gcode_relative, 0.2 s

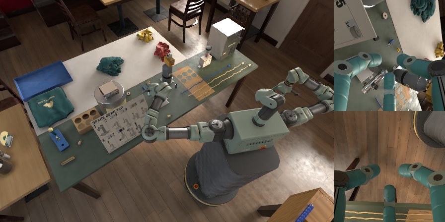R 317 -410 266, 0 0 -100, 0 100 0, 31, tips 0 -24 147, 20 12 147, -20 12 146. L 470 536 337, 62 33 -71, 55 46 69, 26, tips 0 21 146, 19 -11 147, -19 -11 147. Base. Camera -369 592 1385, 52 -12 -85, -18 -98 3

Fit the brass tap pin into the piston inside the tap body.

T1 G91 G1 X0.0 Y0.0 Z0.0 A0.0 B0.0 C0.0 S30.6
M100 (base) -5.4 41.1 0.0
